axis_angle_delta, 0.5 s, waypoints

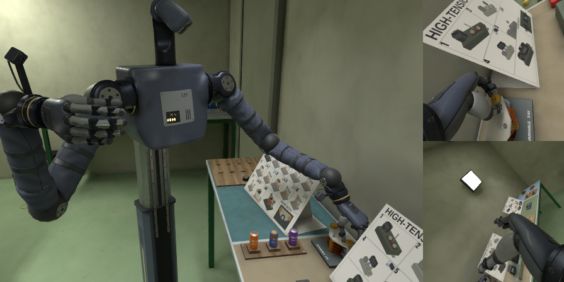R 422 -315 602, 32 95 -4, 95 -32 -1, 96, tips 15 -12 123, 21 106 124, 4 106 125, -13 107 122, -28 104 102. L 593 370 82, 0 0 -100, -100 -6 0, 21, tips 17 -28 124, 24 -64 125, 6 -64 124, -10 -43 56, -22 -42 51. Base. Camera 939 -495 711, -75 58 -32, 62 79 0

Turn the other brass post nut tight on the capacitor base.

right position: 0.1 0.0 0.0; rotation: 0.10 0.94 -0.31 0.1
left position: 0.1 0.1 0.1; rotation: 0.00 0.00 1.00 43.9; gripper: 2.6; thumb: 0.0 0.3 0.0; index: 0.0 -0.2 0.0; middle: 0.0 -0.2 0.0; ring: 0.0 0.1 0.0; little: 0.0 0.0 0.0
base: 0.0 0.0 0.0
